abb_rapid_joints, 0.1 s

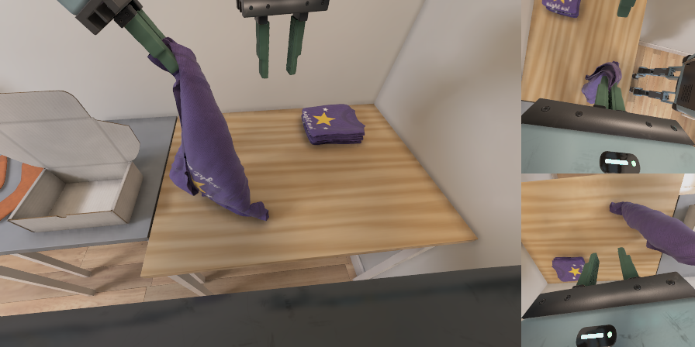R joints 140 16 -91 78 -65 102 -126, 498 -63 400, 0 0 -100, -17 98 0, 35. L joints 152 35 -110 90 -39 71 -42, 496 97 416, 1 -50 -87, -100 0 -1, 3. Torso joints 445. Base. Head -5 52. Camera 167 -7 551, 61 -5 -79, -9 -100 0
T_ROB_R: MoveAbsJ [139.9,16.4,-91.4,77.7,-64.9,102.0,-126.4], vmax, fine, tool0;
T_ROB_R: g_MoveTo 35.4;
T_ROB_L: MoveAbsJ [151.8,34.9,-110.4,90.0,-39.1,71.0,-42.0], vmax, fine, tool0;
T_ROB_L: g_MoveTo 2.6;
Set_torso [444.9];
Set_base [0.0,0.0,0.0];
Set_head [-5.0,52.0];

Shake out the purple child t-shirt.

T_ROB_R: MoveAbsJ [140.0,16.7,-91.3,77.8,-64.9,102.2,-126.5], vmax, fine, tool0;
T_ROB_L: MoveAbsJ [152.0,34.6,-110.4,89.7,-39.0,71.4,-41.6], vmax, fine, tool0;
T_ROB_L: g_MoveTo 0.0;
Set_base [-0.2,0.2,0.0];
